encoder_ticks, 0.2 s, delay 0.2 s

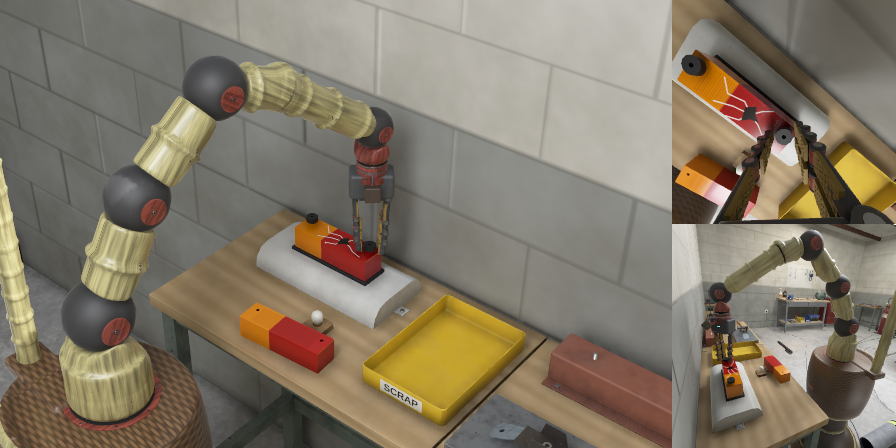R joints 3 27 11 88 0 54 128, 666 -37 135, 0 0 -100, 75 -66 0, 34. Torso joints 141. Camera -635 -1319 1460, 56 60 -57, 73 -68 0
2087,2353,2174,3045,2049,2666,3504,34,141

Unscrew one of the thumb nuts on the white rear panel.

2087,2351,2178,3042,2050,2668,3805,0,141
